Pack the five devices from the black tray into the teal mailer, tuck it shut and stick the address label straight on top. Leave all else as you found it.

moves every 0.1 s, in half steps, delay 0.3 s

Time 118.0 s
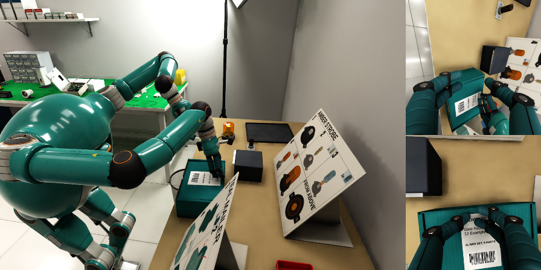C529 R516629415527595488486492401009t500486645i512515647m488510645e456585364 L495610459554583483582444489039t500529646i512472646m488473647e455555544

R483442492497494500500t500484500e494462488
R466426478494486501500t500494500m500507500
R449428461492478501500t500502500
R438442450490470500500
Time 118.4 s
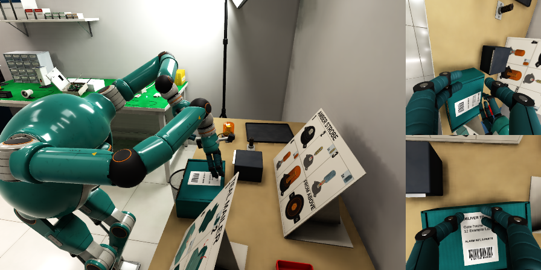C529 R514623415527595488487491401040t500469646i512525647m488527647e455581363 L495610459554583483582444489039t500529646i512472646m488473647e455555544

R434452444489466501500m500499500e465454425 L500502500502500501500
R433456443487466503500e454438427
R438458450487470503500e453444437 L500500500
R449468459490474502500e462466451
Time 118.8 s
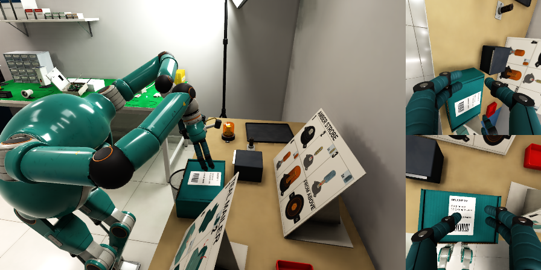C529 R501609405530594487508484402041t500470646i512528647m488529647e449572349 L495610459554583484582444489039t500529646i512472646m488473647e455555544

R467478471493482502500e475482470
R486490486
hold
hold
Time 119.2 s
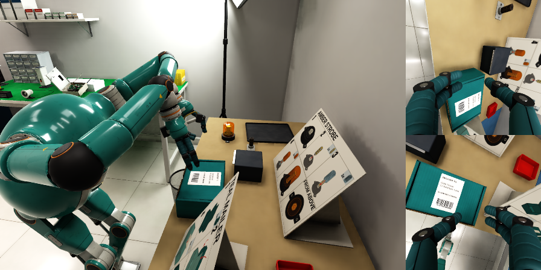C529 R490602396532594487527477406040t500471646i512528647m488528647e441564338 L495610459554583484582445488039t500529646i512472646m488473647e455555543

hold
hold
hold
hold
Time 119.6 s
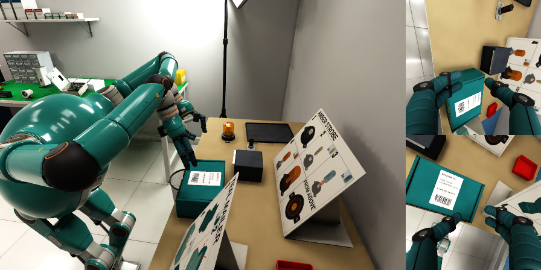C529 R490601395532594486527477407040t500471646i512528647m488528647e441563338 L495610459553583484582445488039t500529646i512472646m488473647e455555543

hold
hold
hold
hold
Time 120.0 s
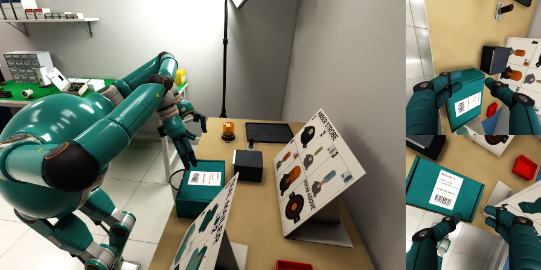C529 R490601395532594486527477407040t500471646i512528647m488528647e441563338 L495610459553583484582445488039t500529646i512472646m488473647e455555543

hold
hold
hold
hold
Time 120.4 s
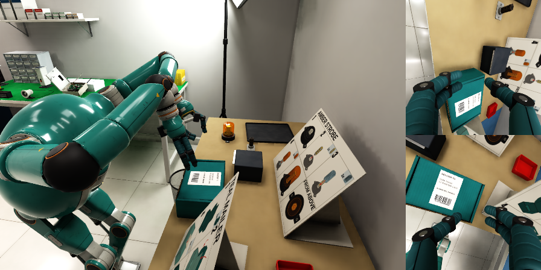C529 R490601395532594486527477407040t500471646i512528647m488528647e441563338 L495610459553583484582445488039t500529646i512472646m488473647e455555543

done
